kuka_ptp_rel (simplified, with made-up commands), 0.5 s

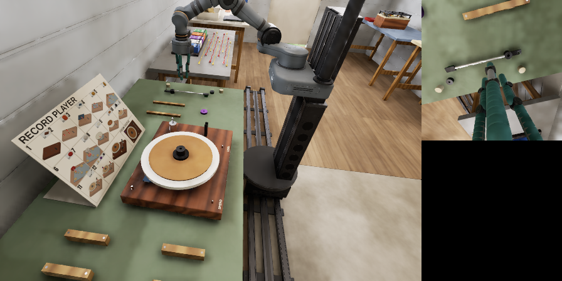R joints 32 -44 49 72 -19 69 -127, 640 12 114, 0 0 -100, 87 49 0, 34. Torso joints 743. Base. Camera 368 1161 651, 5 -75 -66, -99 -12 6

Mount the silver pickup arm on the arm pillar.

PTP_REL {A1 0.97, A2 -1.56, A3 5.95, A4 1.52, A5 2.83, A6 -9.04, A7 3.44}
SET_base({forward 0.0, left -0.3, turn_left -0.01})
